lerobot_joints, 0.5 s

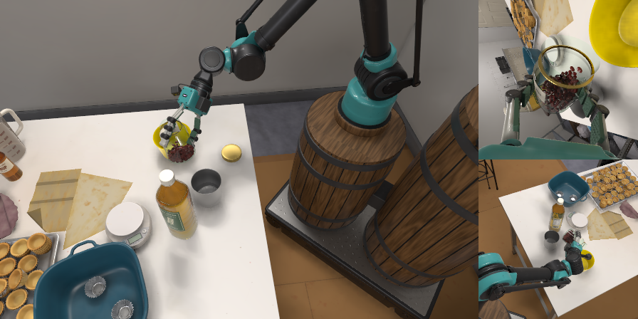R joints -47 24 139 49 60 -135, 540 563 155, -14 81 -57, -27 -59 -77, 76. Camera 47 892 864, 37 -46 -81, -78 -63 0
{"j1.pos": -47.4, "j2.pos": 23.8, "j3.pos": 139.0, "j4.pos": 48.8, "j5.pos": 59.9, "j6.pos": -135.1, "grip.pos": 65}

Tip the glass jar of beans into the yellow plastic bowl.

{"j1.pos": -41.7, "j2.pos": 31.2, "j3.pos": 145.2, "j4.pos": 65.6, "j5.pos": 67.3, "j6.pos": -133.0, "grip.pos": 57}
